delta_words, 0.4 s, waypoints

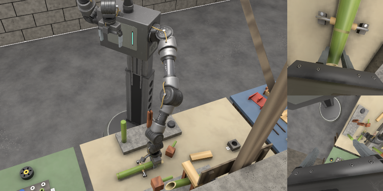R -157 897 1258, 0 100 0, 88 0 -47, 110. L 100 1536 872, 0 100 0, -39 0 92, 37. Base. Camera 1551, 2 72 69, 100 -3 0

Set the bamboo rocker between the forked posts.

R right 0 L left 8 up 74 away 27 tipaway 1 ccw 23 tipright 2 close 13 B500500500
